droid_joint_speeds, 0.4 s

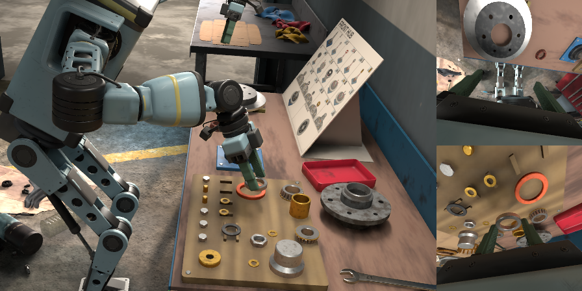R joints 98 87 -75 119 -116 69 55, 485 -476 77, 45 -15 -88, 31 95 0, 51. L joints 137 57 -93 110 -57 92 -123, 420 227 209, -23 -27 -94, 5 -96 27, 110. Torso joints 381. Base. Camera 346 -1474 654, 4 89 -45, 100 -1 7

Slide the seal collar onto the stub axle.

[0.43, -0.38, -0.06, 0.40, 0.04, 0.63, 0.58, 0.62, 0.00, 0.00, 0.00, 0.00, 0.00, 0.00, 0.00, 0.00, -0.002, 0.000, 0.000, 0.000]
